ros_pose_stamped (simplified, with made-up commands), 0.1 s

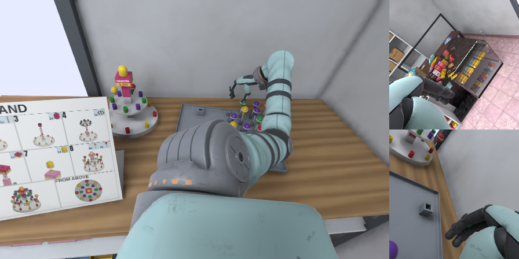R -110 -740 135, 3 1 -100, 81 -58 2, 33, tips 12 16 105, 20 62 106, 5 62 106. L 414 292 456, 1 0 -100, -100 0 -1, 81, tips 13 10 103, 18 -89 104, 3 -90 105. Base. Head -85 44. Camera 42 -83 563, 1 -72 -69, -99 -9 9
right_pose: {position: {x: -0.1096, y: -0.7400, z: 0.1351}, orientation: {x: 0.890, y: 0.456, z: 0.016, w: 0.002}}
right_gripper: {position: 0.0333}
right_thumb: {thumb_x: 0.0124, thumb_y: 0.0161, thumb_z: 0.1048}
right_index: {index_x: 0.0200, index_y: 0.0621, index_z: 0.1059}
right_middle: {middle_x: 0.0052, middle_y: 0.0620, middle_z: 0.1058}
left_pose: {position: {x: 0.4141, y: 0.2919, z: 0.4564}, orientation: {x: -0.707, y: 0.707, z: -0.002, w: 0.003}}
left_gripper: {position: 0.0806}
left_thumb: {thumb_x: 0.0127, thumb_y: 0.0103, thumb_z: 0.1033}
left_index: {index_x: 0.0178, index_y: -0.0890, index_z: 0.1043}
left_middle: {middle_x: 0.0035, middle_y: -0.0895, middle_z: 0.1052}
base: {forward: 0.0000, left: 0.0000, turn_left: 0.000}
head: {pan: -1.480, tilt: 0.760}

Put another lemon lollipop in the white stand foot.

right_pose: {position: {x: -0.1419, y: -0.7371, z: 0.1272}, orientation: {x: 0.892, y: 0.453, z: 0.004, w: 0.001}}
right_gripper: {position: 0.0334}
right_thumb: {thumb_x: 0.0125, thumb_y: 0.0159, thumb_z: 0.1048}
left_pose: {position: {x: 0.4142, y: 0.2918, z: 0.4565}, orientation: {x: -0.707, y: 0.707, z: -0.002, w: 0.002}}
